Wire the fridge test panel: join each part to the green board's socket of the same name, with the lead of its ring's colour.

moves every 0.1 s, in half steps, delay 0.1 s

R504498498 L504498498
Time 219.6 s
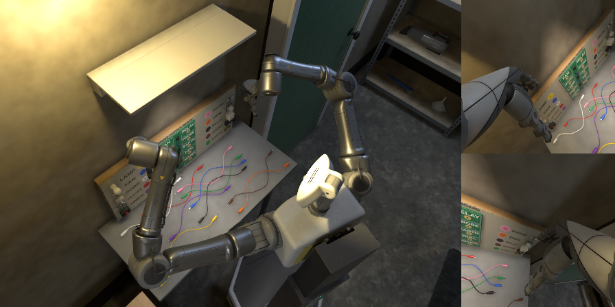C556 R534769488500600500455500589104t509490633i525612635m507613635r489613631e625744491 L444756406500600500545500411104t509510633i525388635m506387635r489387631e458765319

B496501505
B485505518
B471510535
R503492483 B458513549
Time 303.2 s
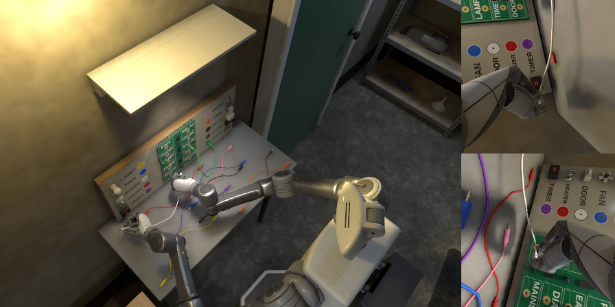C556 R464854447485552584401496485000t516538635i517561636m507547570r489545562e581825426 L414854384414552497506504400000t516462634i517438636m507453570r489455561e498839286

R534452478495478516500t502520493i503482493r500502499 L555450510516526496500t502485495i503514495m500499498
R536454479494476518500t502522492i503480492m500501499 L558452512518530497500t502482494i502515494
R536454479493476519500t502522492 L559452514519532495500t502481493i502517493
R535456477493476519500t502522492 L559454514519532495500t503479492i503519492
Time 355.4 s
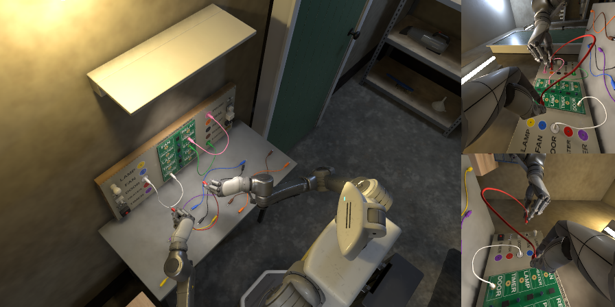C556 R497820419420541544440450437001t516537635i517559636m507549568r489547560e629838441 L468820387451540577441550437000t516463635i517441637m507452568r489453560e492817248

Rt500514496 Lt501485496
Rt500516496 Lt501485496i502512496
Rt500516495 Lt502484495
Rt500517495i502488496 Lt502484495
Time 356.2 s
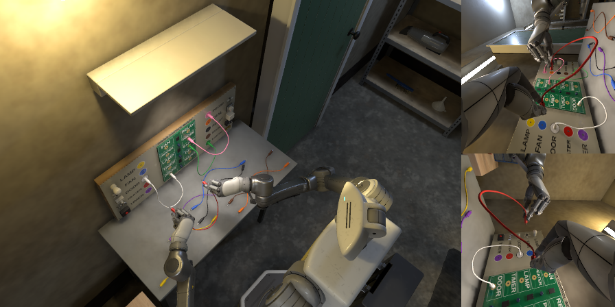C556 R497820418420541544440450437001t516536636i518556636m507549567r489547560e629838441 L468820387451540577441550437002t516465636i518443636m507452568r489453560e492817248

R489478507522492478500t500518494i502490496 L493550512476504521500t502482495i501512496
R489478510524492475500t500520494i502487495e455388587 L490556513472504523500t502482495
R491478507524492475500t499521493i502483493e453386575 L491554511472506523500t503480494i502514495
R491476507523492477500t500521493i503480492e452390560 L491550511473506521500t503478493i503516494
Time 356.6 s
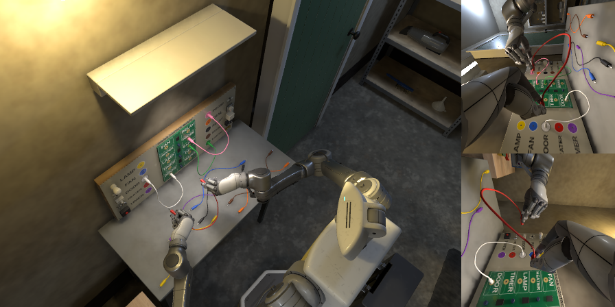C556 R494817420423545546438469428001t516537635i518559637m507549567r489547560e621821456 L465830390447545572434531432001t516464636i518442636m507452568r489453560e485808251

R484480511521494477500t500523492i504477491e453398547 L485546517474504520500t503476492i503518493
R473486519518494481500t500525491i504476490e455410532 L475536527478502517500t503474491i503518493
R457494533514496485500t500525491e458426519 L461524542484502511500t504473490i504520492
R441500544508496491500t500525491 L449514554489502507500t503474490i504522490
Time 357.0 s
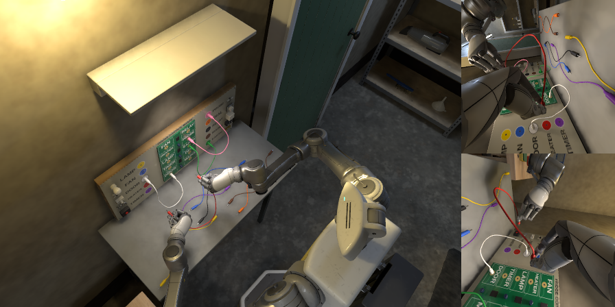C556 R490813423429549551438491422000t516538635i518558636m507549567r489547560e612800466 L461840393442549565429508430000t516463636i518442636m507452568r489453560e476798260

R433504551504498493500t500525491 L442504561492502505500t503475490
R433506551502498497500t500525491 L440498562495502504500t503475490
R438502545503498499500t499525491 L443498559496502502500t503476491
R444500539t499525491 L451496555t503476491
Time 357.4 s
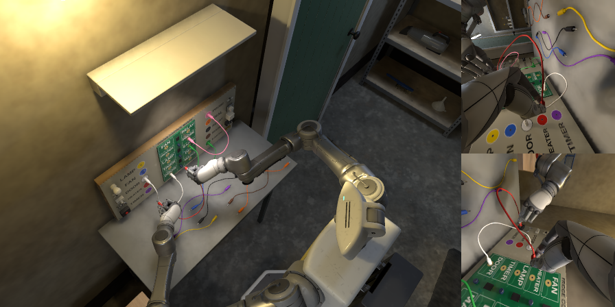C556 R475815433431550552439498420000t516538635i517558636m507549567r489547560e603791466 L448843406441550563428501431000t516462635i518441636m507452568r489453560e469793275

R454500533500500500500t499525491 L461496549t503476491
R463498527t499525491 L474496543t503476491i503524490
R473498521t499525491 L491496539t503476491
R481498516t499525491 L506496534t502479493i502521492
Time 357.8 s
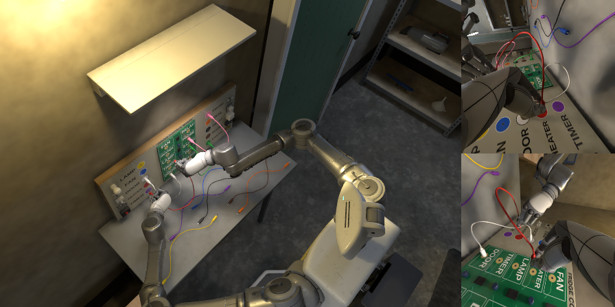C556 R464815441431550552440499420000t516538635i517558636m507549567r489547560e596787464 L438843417441550563427500432000t516462635i519441636m507452568r489453560e466792288

R489498510t497519494i503482493 L512496523t502481494i502519493
R498496503t497514496i502487496 L508496510t502487496i498513495r500500499
Rt497514496 Lt501488496
Rt497515496 Lt502487496
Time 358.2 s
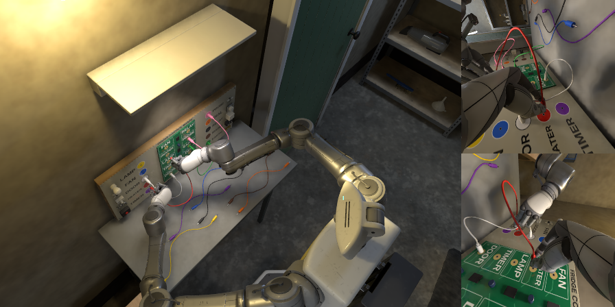C556 R461815444431550552440499420001t516537635i517558636m507549567r489547560e593786464 L439842422441550563427500431000t516462635i520441637m507452568r489453560e466792292

Rt497515495 Lt502486496
Rt498516495i502488496
Rt498516495i502489496
Rt498516495 L505498499
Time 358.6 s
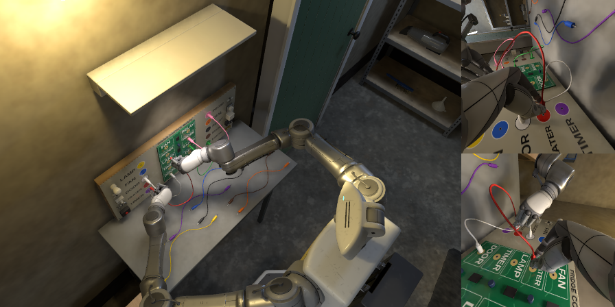C556 R461815443431550552440499420001t516536636i518557636m507549567r489547560e593786464 L439843422441550563427500431000t516463635i518441637m507452568r489453560e466792292

R505498499t498517495
Rt498518495
Rt498518495i501491497 L503496499
Rt498518494
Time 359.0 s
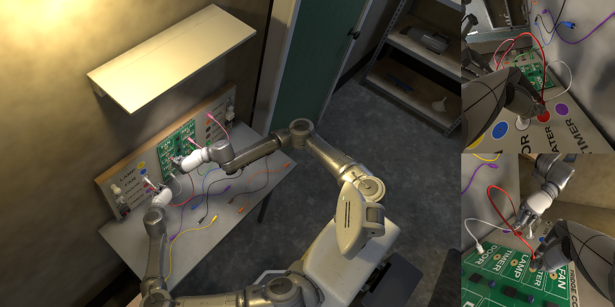C556 R461815443431550552440499420002t516535636i518556636m507549567r489547560e594786464 L439843422441550563427500431000t516463635i518441637m507452568r489453560e466792292

Rt499518494
Rt499518494
R503498499t499518495
Rt499518495
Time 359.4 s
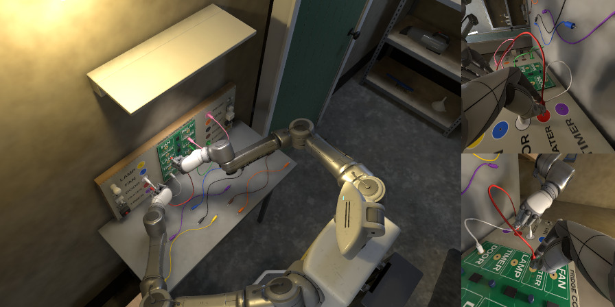C556 R461815443431550552440499420002t516535636i518556636m507549567r489547560e594786464 L439843422441550563427500431000t516463635i518441637m507452568r489453560e466792292

Rt499518495
R502496501500502500500t499518495 L500498500501500503500
R499496502499506497500t499518495 L496498502502500504500
R496496502499506497500t499518495 L495498504502502504500
R493496503499506497500t499518495 L495496504502502504500
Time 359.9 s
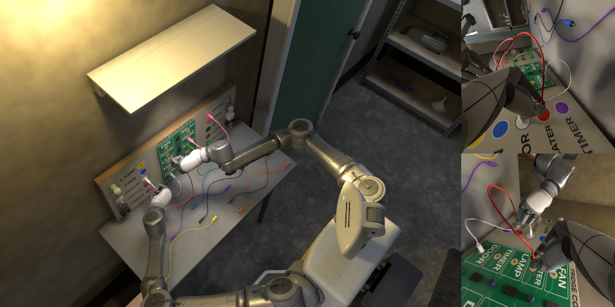C556 R460815444433551553438500422002t516535636i518556636m507549567r489547560e593786463 L438843422440549563427500431000t516463635i518441637m507452568r489453560e467793292

R495496504t499518495 L495496504
R498496503500502500500t499518495 L495496504502500501500
R500498504t499518495 L497496505
R497498505t499518495 L497498505
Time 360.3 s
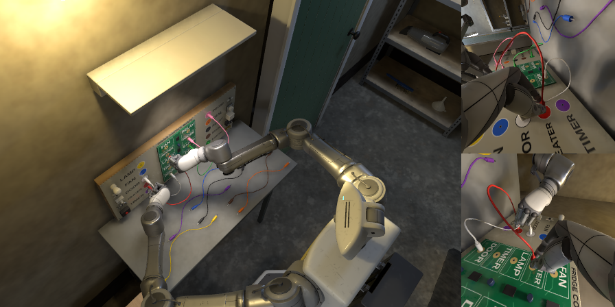C556 R459815445435552555436500423002t516535636i518556636m507549567r489547560e591785462 L437842423440547564427499432000t516463635i518441637m507452568r489453560e467794293

R498498503t499518495 L498498503
Rt499518495 Lt502485496i501514495r500500501
Rt499518495 L501498503t502483495i502516494
Rt499518494 Lt502481494i502518493
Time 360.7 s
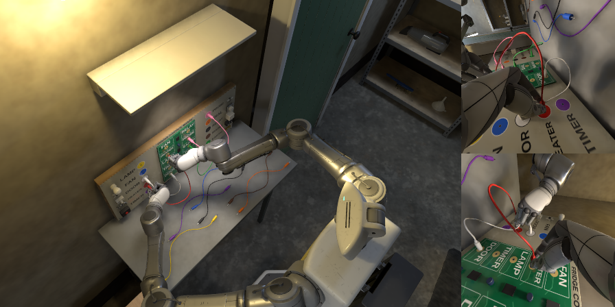C556 R458815445435552555436500423001t516535636i518556636m507549567r489547560e590784462 L436842424440547564427499432000t516462635i518441636m507452568r489453560e467795294

Rt499518494 Lt502479493i503520492
Rt499519494 Lt503477492i504522491
Rt499518495 Lt503475491i505524490
R501498503t499517495 L500498504t503475491
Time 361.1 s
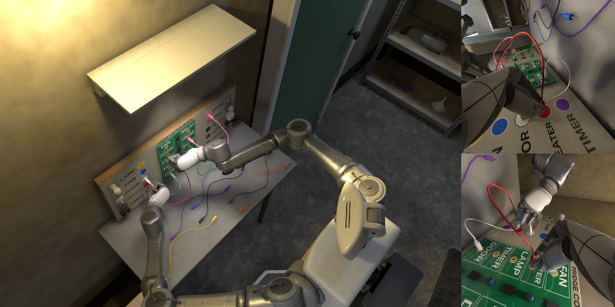C556 R458815445435552555436500423001t516536636i518557636m507549567r489547560e590784462 L436842424440547564427499432000t516462635i517441636m507452568r489453560e467795294

R496498507t499517495 L495498509t503475491
R494498510t499519494 L491496511t503476491
R491500511t499521494i502488496 L488496512t503476491
R492500509t499523493i502486495 L491498511t503476491
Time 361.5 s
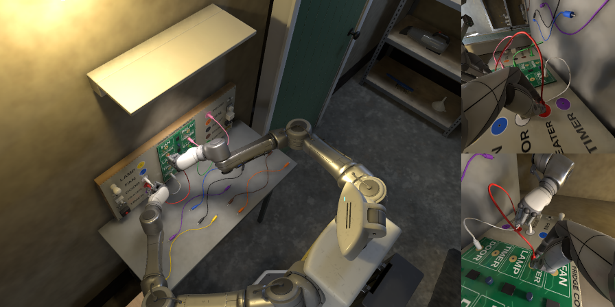C556 R457814446435552555436500423001t516536636i518557636m507549567r489547560e589784462 L435842425440547565427499432000t516462635i517441636m507452568r489453560e467795295

Rt499524492i503483494 L492498509t503476491
Rt499512496i501491497 Lt502479492i504521491m500500501
R499502506t500499500i500500501 L494500506t501489496i502510496m500502504r500502505
R501502505 L495500504t500501499i500496499m500500506
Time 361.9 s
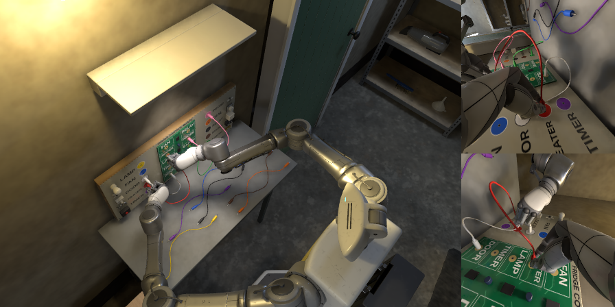C556 R457814446435552555436500423001t516536635i518558636m507549567r489547560e589784461 L435842425440547565427500432000t516461635i517441636m507452568r489453560e467795296

Rt500499500i500501500 Lt499505499i499492499m500501507r500504508
Rt500499500 L497496505t499506500i499491499r500502509
Lt499506500m500500502r500501509
R504496500t499496499i499507500m500500501 Lt500502500i500497500m500500502r500499508
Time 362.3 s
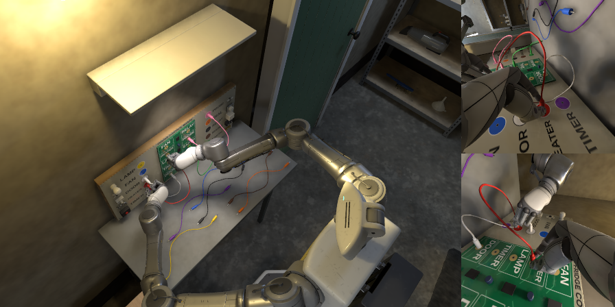C556 R456815447435552555436500423004t516533636i518557636m507549567r489547560e589784462 L434843426440547565427499432007t516466634i517433635m507453576r489457569e467795296

Rt499494499i498515500m500499506r500498505 Li500500501m500500502r500499506
Rt499496499i498514498m500498508 Lt500499500i500501500m500500502
Rt500500499i499507499m500498508r500499506 Lm500500502r500499502
Rt501503500i500499500m499501504r500499506 Lm500500502r500499500
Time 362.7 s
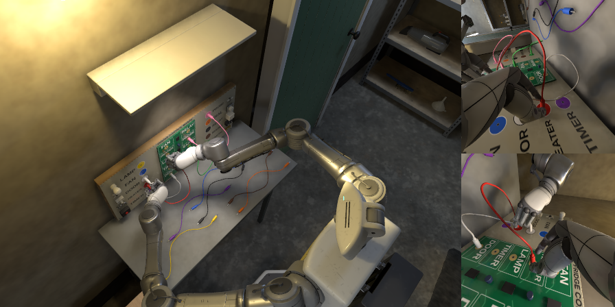C556 R456815447435552555436500423014t515529635i516570635m507548574r489545565e589784462 L434843425440547565427499432009t516467634i517432636m507453578r489457575e467795296

Rt500504500m499500502r500499505 Lr500499499
Rm500499503r500499504 L503496502
R509502496502502501500m500499504 L508498498500496500500r500500499
R513504494502504504500m500500502 L510500494500494500500r500500499
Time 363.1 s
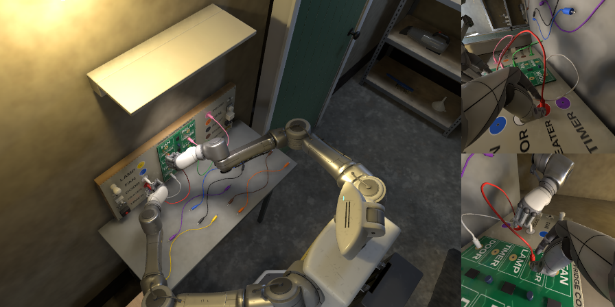C556 R456815447435552555436500424009t516533635i516568636m507547578r489544571e589784462 L434842425440547565427500432008t516467634i517432635m507453580r489456573e467795296

R514506492502504504500m500501502 L514502492500494500500r500500499
R514506492504504505500 L514502492500494500500r500500499
R514504492504504505500m500500501 L514502492499492502500
R513504494502504504500 L514502492499492502500
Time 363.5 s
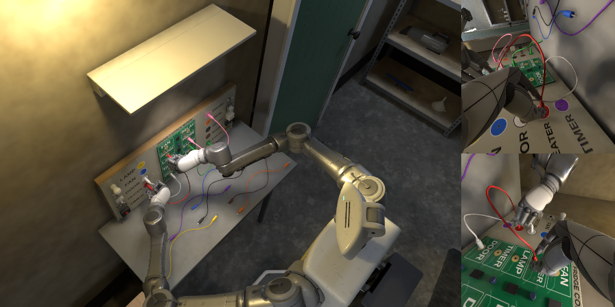C556 R459816446435549558433500426009t516533635i516568636m507547580r489544571e591789461 L436843424436546562430500428008t516467634i517432635m507453580r489456572e468797294

R509500496
R505500499502502501500
L503498499
Rt500503500i500497500 Lt500498500
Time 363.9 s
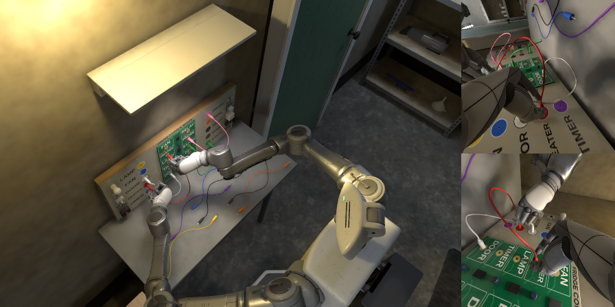C556 R460817445435547560432500427008t516533635i516568636m507547581r489544571e592792460 L438844423435546560432499426008t516467634i517432635m507453580r489456572e468798292

R503498499t501506500i501494500 Lt501495500i500504500
Rt501506500
Rt501506500i501494500 Lt501495500i500504500
Rt501505500i501494500 Lt501496500i501504500
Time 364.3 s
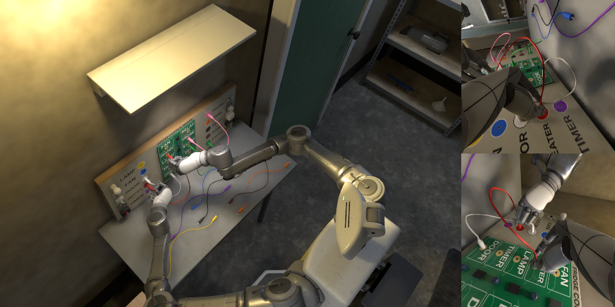C556 R460817445436547560432500427000t516538635i517562636m507547580r489544571e592793460 L438844423435546560432499426002t516463634i517435635m507453580r489456572e468798292

Rt501505500i501494500 Lt501496500i501504500
Rt500503499i500497499 Lt500501500i501505500
Rt501510497i501490497m500500498r500500499 Li500505500
Rt502516495i502484494m500500496r500500497 Li500506500
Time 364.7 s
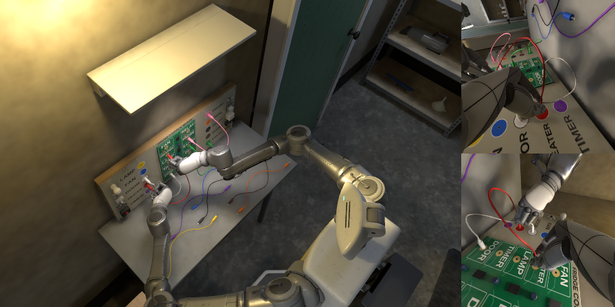C556 R460817445435547560432500427000t517540635i518558636m507547580r489544571e592793460 L438844423435546560432499426000t517462635i518438636m507453580r489456572e468798292

Rt502518494i502485494 Li500507500
Rt503520494i503485494m500500497r500500497 L502498501i501508498
R500496504t503521494m500500497r500500497 L498496503t501497499i501505498
R496494507t503521494m500500497r500500497 L494496506t501491498i501508498m500500499r500500498
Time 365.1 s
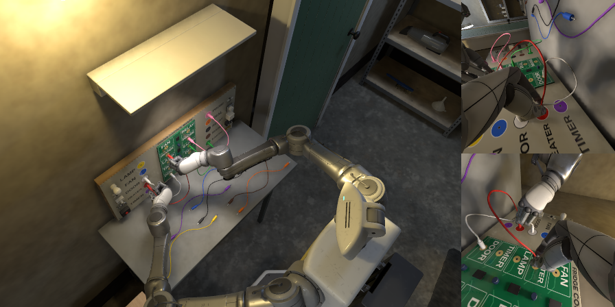C556 R460817445435547560432500427000t517539636i519555635m507547576r489544568e592793460 L438844423435546560432499427001t516465635i518443636m507453580r489456572e468798292

R494496510t503521494i502485494m500500497r500500497 L490496508500500500500t502484496i502512496m500500497r500500497
R490498513t502519494m500500497r500501497 L487498511t502481495i502515495m500500496r500500497
R488502516t502518494m500500497r500501497 L485500514t502481495i503515494r500500497
R487502518t502518494m500500497r500501497 L481500516t502482495m500500497r500500497
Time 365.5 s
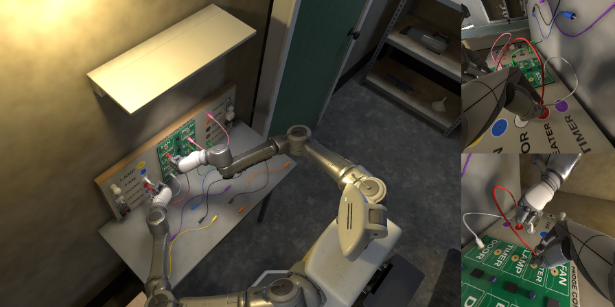C556 R459816446435547560432500427000t517542635i522558637m507547572r489545564e591792460 L437843423435547560432499427000t516465635i518445635m507453576r489456569e468797294

R486502520t502518494m500500497 L478500517t502481495m500500497r500500497
R485504521t502518494m500501497r500501498 L476500521t502484496i501512496m500500497r500500497
R485504521t502518494 L476502521t501488497i499508497m500500497r500499497
Rt502518494m500501499r500501499 Lt501489497
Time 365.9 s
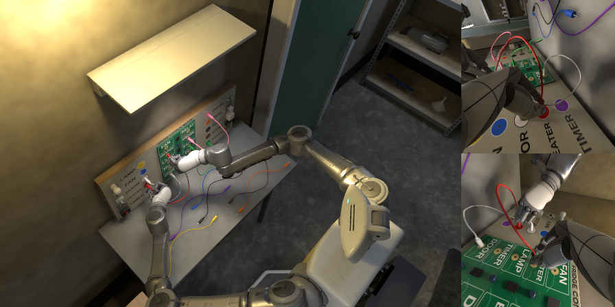C556 R459816446435547560432500427000t517542635i523557637m507548568r489546561e590791460 L436843424435547560432499426000t516462635i520443636m507453573r489456565e468797295

R485504521t502518494 Lt501490497
Rt502518494 Lt501490497m500500501r500500501
Rt502517494 Lt501489497
Rt502517494 Lt501489497
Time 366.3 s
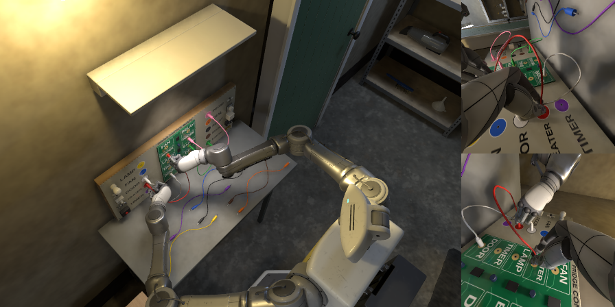C556 R459816446435547560432500427000t517543635i523558637m507548568r489546560e590791460 L437843425435547560432499427000t516463635i518443636m507453572r489455564e468797296

Rt502517494 Lt501489497
R486502520t502517494 L481500512t501489498m500500501
R495502509t501511496i497488495m500500503r500499502 L492498505t501493498i501505498m500500502r500500502
R507500497t500499498i496499498m500499506r500497507 L508496495t500499499i500496499m500500505r500501505
R521496485498500503500t499491499i496509499m500497509r500499508 L522494483504500498500t499504499i499490499m500500506r500501506
R537492473493500508500t498490499i498510499m500498508r500500507 L536492470509500493500t499505500i499491499m499500506
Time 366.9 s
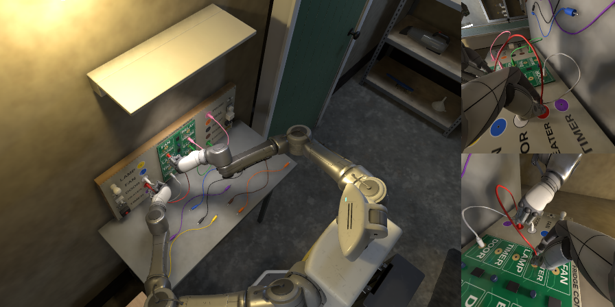C556 R459816446436547560432500427000t517542635i519559636m507548571r489545563e591792460 L437843424435547559432499426000t516463635i517440636m507453575r489456567e468797294

R548486463487500513500i497511499m500500503r500500505 L545486459513502489500i499492500m499500502
R552486464483500518500t499496500i498504500m500500502r500499503 L547484456518502485500t500502500m500500501
R548488466479500520500m500501502 L541488455521500480500i500499500
R546492469477500523500t500501500 L538492455525500478500
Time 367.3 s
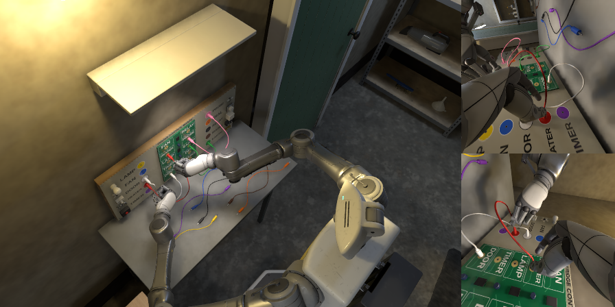C556 R467815439432547556432488427010t516532634i516570635m507546577r489544571e599801461 L445842417439547564432511427009t516468634i517432635m507453580r489456571e472804283

R546492469476500525500i500499500 L538492455528500477500
R550492467476500525500m500500501 L542490453527500479500
R556492461479500520500 L548490447523500481500
R560492454484500516500 L553492446518500485500
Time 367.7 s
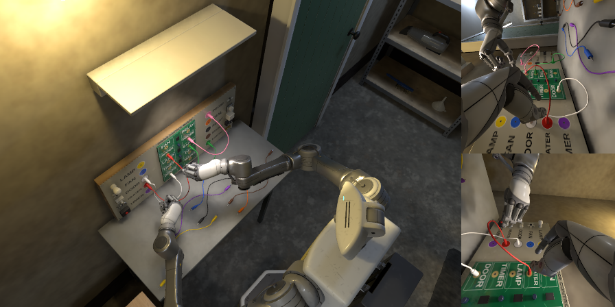C556 R477813432424544548436464432009t516533634i516569635m507547580r489544571e610819454 L453840407447544572436536432009t516468634i517432635m507453580r489456571e484819270

R561496457486502512500 L555496451512496488500
R561502464485504505500e542544472 L555498458506492494500
R559508479484506500500e541528482 L551502472499486497500
R557512494481508496500 L543504486494480499500
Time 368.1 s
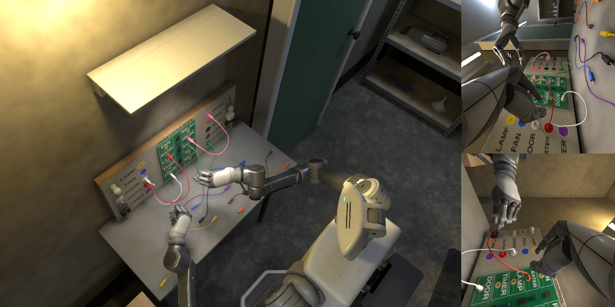C556 R489812423421543543439451438008t516533634i516569635m507547580r489544571e620832447 L465839396449542575442547434009t516468634i517432635m507453580r489456571e496828259

R551516512474510494500 L536504503491474499500
R546518528470510491500 L528504512489470498500
R544522536468510490500 L524506519489468498500e518536544
R546522537468512490500 L522506522487466499500e518536555
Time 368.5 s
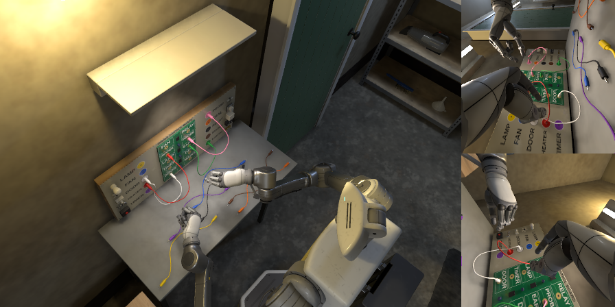C556 R501816424426554539433444452008t516533634i516569635m507547580r489544571e630836445 L471840395437547561456544421009t516468634i517432635m507453580r489456571e504836260

R546520537468514490500 L522504522487466499500e524538565
R544520536468512490500 L520504521487466499500e527540572
R543522537467512489500 L520504521488464500500e531540581
R545520538467512489500 L522504522488464500500
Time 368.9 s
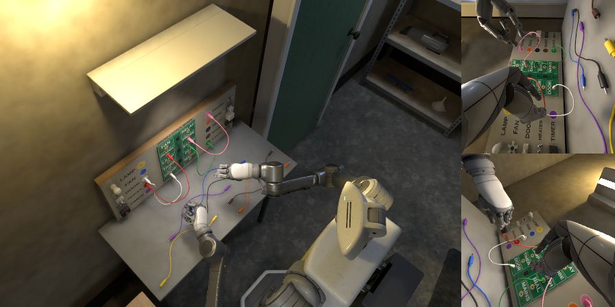C556 R510821432433568530425439472008t516533634i516569635m507547580r489544571e640837444 L475842399424553539478536409009t516468634i517432635m507453580r489456571e509844273

R545520538468512490500 L520506521488466497500
R544522536468512490500 L519506523488466497500
R544522536468514490500 L517506522487466499500
R543522537468514490500 L517506522487466499500
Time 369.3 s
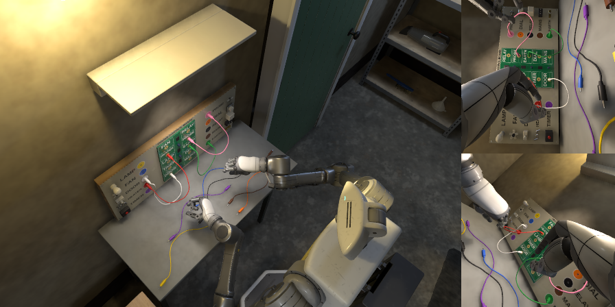C556 R520827440441579517419441495008t516533634i516569635m507547580r489544571e650835445 L478844403418556513504528404009t516468634i517432635m507453580r489456571e517851291

R543522537468512490500 L517508522487464499500
R543522537467512489500 L517508522487464499500e517494592
R543522537467512489500 L516508524487466499500e499482588
R541522536468512490500 L513506522487466499500e509482587
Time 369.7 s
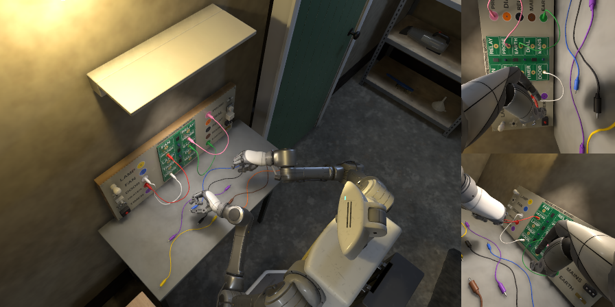C556 R530833448448585502416448517008t516533634i516569635m507547580r489544571e660832446 L482846407419557486529518406009t516468634i517432635m507453580r489456571e525853311

R541524536468512490500 L514506520488466497500e525484587
R544522536468512490500 L514506520488466497500
R544522536468512490500 L514508520488466497500
R544522536468512490500 L513508522488466497500e514466578
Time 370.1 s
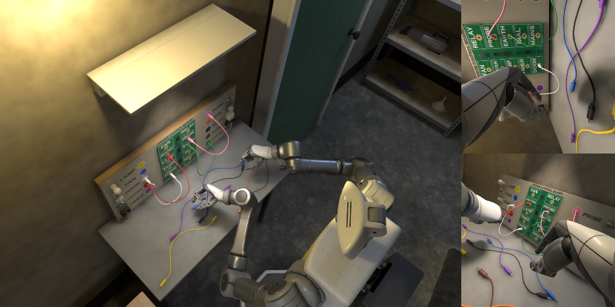C556 R539838456454587485415461536008t516533634i516569635m507547580r489544571e669827448 L485848411427555460552509415009t516468634i517432635m507453580r489456571e529849329

R543524537468512490500 L504506524489470498500e495458574
R541526536468512488500 L492504528491474499500e484452570
R541524536467512489500 L476504539494482499500e472446567
R544524536468512490500 L463502543497488498500e464444560
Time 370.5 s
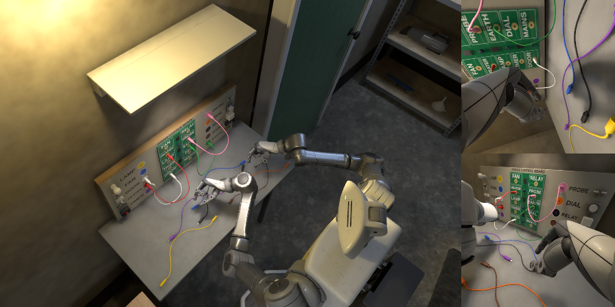C556 R549844464458584467417478551008t516533634i516569635m507547580r489544571e677820450 L487849416439551440571502429009t516468634i517432635m507453580r489456571e529841344

R544524536468512490500 L470498526e476462537
R541522534471510490500 L489496507e490486513
R526510518482506494500
R510500503
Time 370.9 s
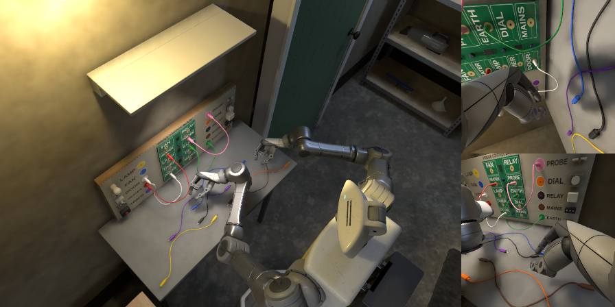C556 R558849472460577451421498561008t516533634i516569635m507547580r489544571e683813453 L481850422443550435575500434009t516468634i517432635m507453580r489456571e524833352

L500498496500500500500
L499500497
hold
hold
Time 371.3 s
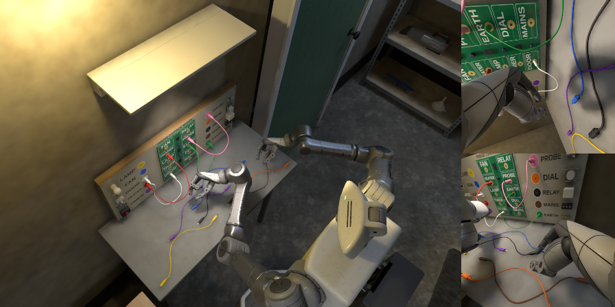C556 R559850472460576449421500562008t516533634i516569635m507547580r489544571e684812453 L481850422443551436575500434009t516468634i517432635m507453580r489456571e524833352

hold
R499498495 L499498495
R497498493
L498498496
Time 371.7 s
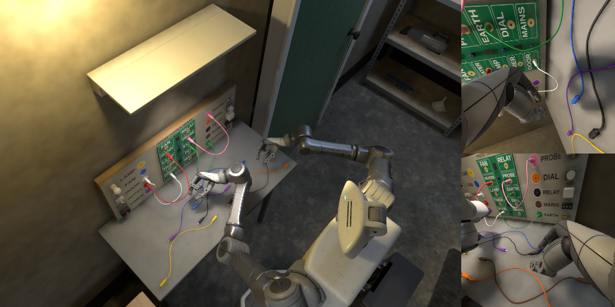C556 R559850472460576449421500562008t516533634i516569635m507547580r489544571e684812453 L481850422443551436575500433009t516468634i517432635m507453580r489456571e524833352

hold
hold
L504516493500514500500
L507534488500528500500
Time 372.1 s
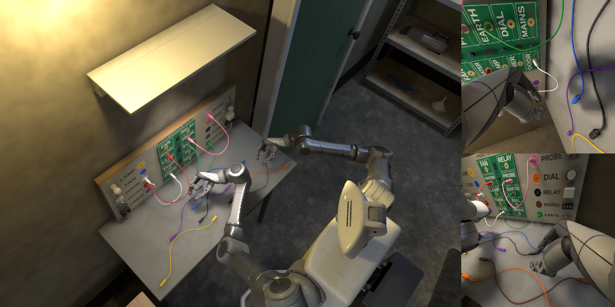C556 R559850472460576449421500562008t516533634i516569635m507547580r489544571e683812453 L481850422442551436574500433009t516468634i517432635m507453580r489456571e524833352

L510542483502532501500
L509542485502532501500
L508544486500530500500
L508544486498528499500
